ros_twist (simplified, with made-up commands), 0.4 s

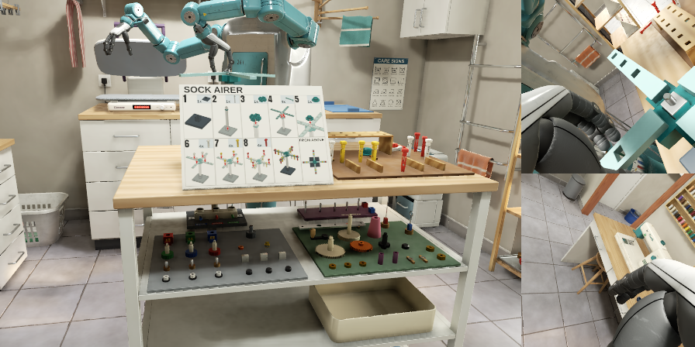R 389 -552 1240, 0 0 -100, 100 0 0, 96, tips 15 -12 123, 21 106 124, 4 106 125. L 398 82 1177, -4 -4 -100, 90 -44 -2, 32, tips 15 -23 125, 24 -70 125, 7 -70 125. Base. Camera 1560 1115 1208, -78 -56 -27, -59 81 2

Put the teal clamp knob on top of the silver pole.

right_twist: {linear: {x: 0.000, y: 0.000, z: 0.000}, angular: {x: 0.00, y: 0.00, z: 0.00}}
right_gripper: {position: 0.096}
right_thumb: {thumb_x: 0.000, thumb_y: 0.000, thumb_z: 0.000}
right_index: {index_x: 0.000, index_y: 0.000, index_z: 0.000}
right_middle: {middle_x: 0.000, middle_y: 0.000, middle_z: 0.000}
left_twist: {linear: {x: 0.000, y: 0.003, z: 0.044}, angular: {x: 0.00, y: 0.00, z: 0.00}}
left_gripper: {position: 0.032}
left_thumb: {thumb_x: 0.000, thumb_y: 0.000, thumb_z: 0.000}
left_index: {index_x: 0.000, index_y: 0.000, index_z: 0.000}
left_middle: {middle_x: 0.000, middle_y: 0.000, middle_z: 0.000}
cmd_vel: {linear: {x: 0.000, y: 0.000}, angular: {z: 0.000}}
